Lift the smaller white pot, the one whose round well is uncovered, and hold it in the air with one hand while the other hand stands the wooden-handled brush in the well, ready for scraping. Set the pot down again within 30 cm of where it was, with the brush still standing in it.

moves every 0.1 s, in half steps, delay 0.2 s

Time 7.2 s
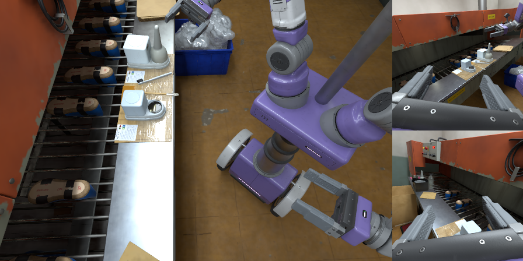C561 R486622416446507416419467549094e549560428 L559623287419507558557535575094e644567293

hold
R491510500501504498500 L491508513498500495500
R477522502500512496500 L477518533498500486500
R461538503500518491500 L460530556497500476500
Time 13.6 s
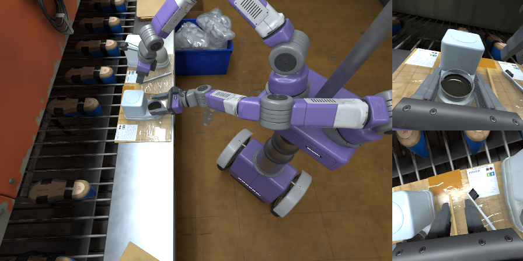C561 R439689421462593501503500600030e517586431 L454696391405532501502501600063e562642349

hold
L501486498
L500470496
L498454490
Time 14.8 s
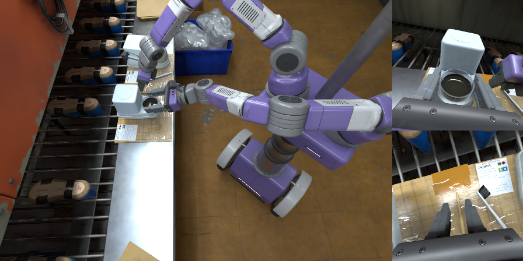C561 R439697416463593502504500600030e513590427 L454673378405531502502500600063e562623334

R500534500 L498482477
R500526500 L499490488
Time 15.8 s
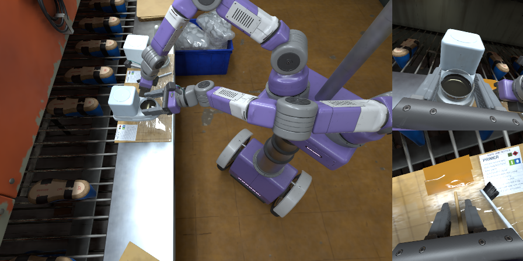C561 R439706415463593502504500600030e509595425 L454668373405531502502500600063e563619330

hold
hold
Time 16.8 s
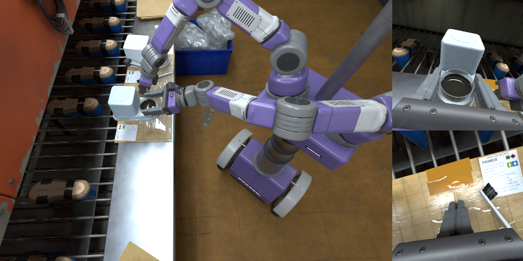C561 R438699415460592500503501600005e512591426 L453669373405531502502500600063e563619330

R500390487488494528500
R501390485487494529500
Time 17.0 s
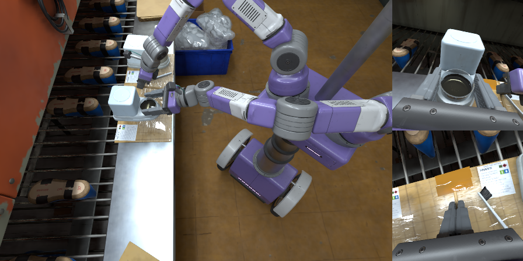C561 R438688414452588497502505600005e517583426 L454668373405531502502500600063e563619330

R501392480486494531500
R502392479488492532500
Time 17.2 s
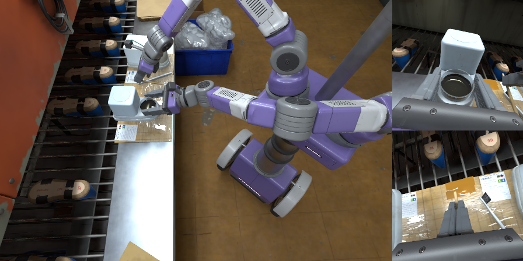C561 R439677413443582492499509600005e524575425 L453669373405531502502500600063e563619330

R503394477487492534500
R504398475487492534500
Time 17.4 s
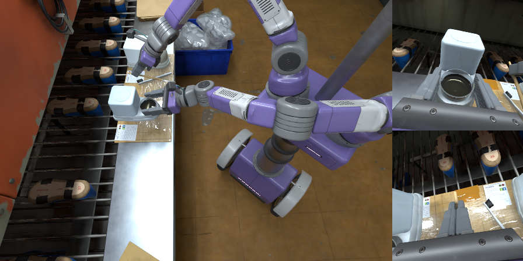C561 R439665410434574486495514599005e530568422 L454669373405531502502500600063e563619330

R503404472487492534500
R503408468488492532500
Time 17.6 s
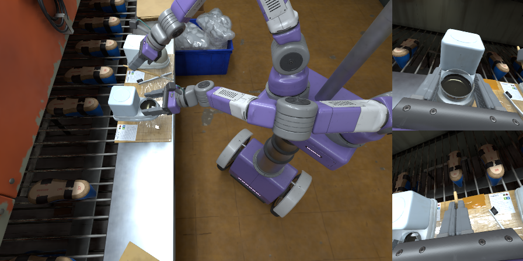C561 R439654408426564481490518598005e536564420 L454669373405531502502500600063e563619330

R505414464488490532500
R506420462487490534500
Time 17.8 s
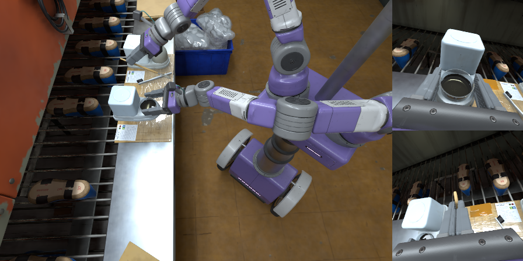C561 R440644404419554476485520597005e541561420 L454669373405531502502500600063e563619330

R505428460487488534500
R505434455488486532500
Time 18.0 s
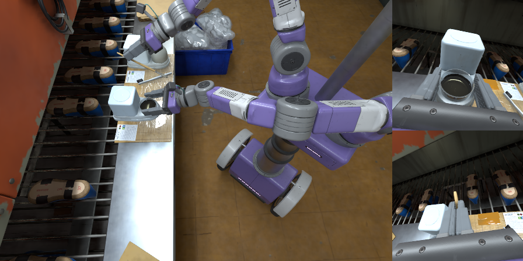C561 R440635401414542471479522595005e545559420 L454668373405531502502500600063e563619330

R506444449488486532500
R506452447488484532500
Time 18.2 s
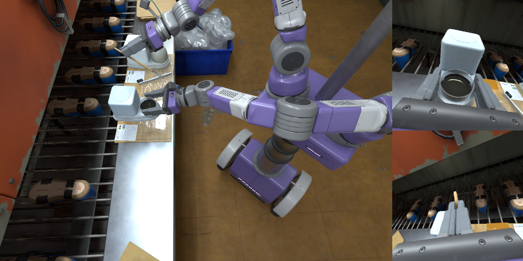C561 R441628396411530465471524593005e547558420 L454669373405531502502500600063e563619330

R506466445489482530500
R505478442487480529500
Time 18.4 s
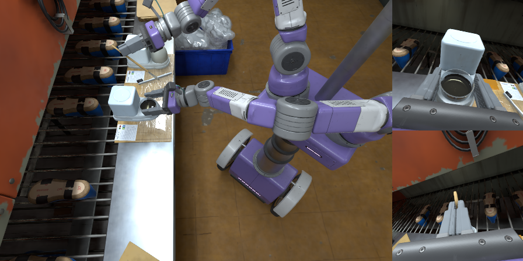C561 R441623390411518459463524590005e546559420 L454668373405531502502500600063e563619330

R507496441486478527500
R512508445487478525500
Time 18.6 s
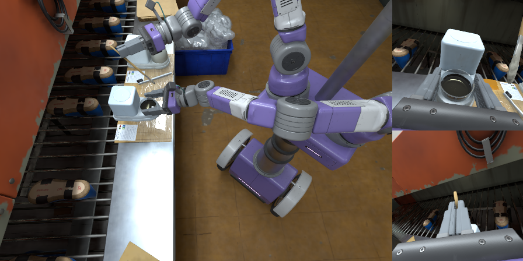C561 R442620384412506452455523586005e543560419 L454668373405531502502500600063e563619330

R513516457487480521500
R514520469489484517500
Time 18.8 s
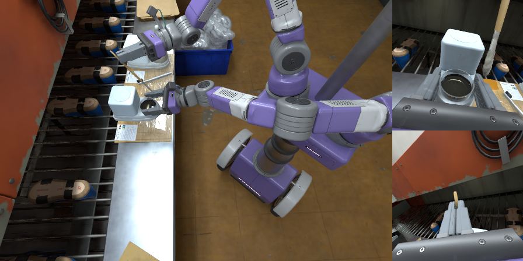C561 R443621378416496445446522581005e537563419 L454669373405531502502500600063e563619330

R508514484
hold
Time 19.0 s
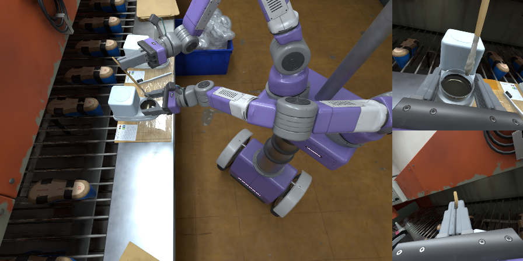C561 R445623375420488440440522576005e531567418 L454669373405531502502500600063e563619330

hold
hold
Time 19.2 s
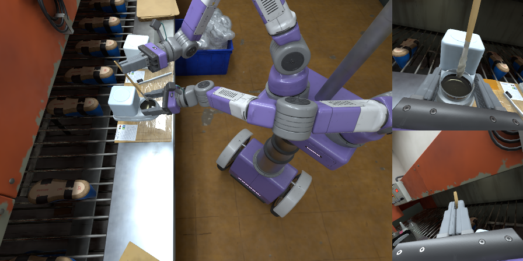C561 R445623374421487440439522576005e530568418 L453669373405531502502500600063e563619330

R497522501500498496500
R493546501498498490500
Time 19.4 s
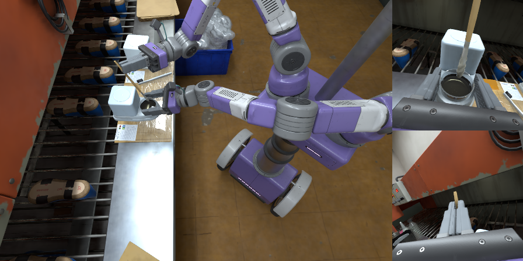C561 R445623374421487440439522576005e530567418 L454668373405531502502500600063e563619330

R490560502498500486500e470528507
R488558501497500483500
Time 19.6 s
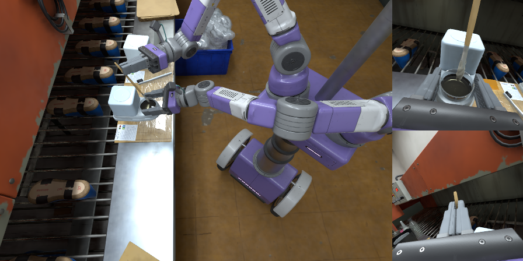C561 R444628374421490439439524575005e527570418 L454668373405531502502500600063e563619330

R487550503498500481500
R488540501498500481500
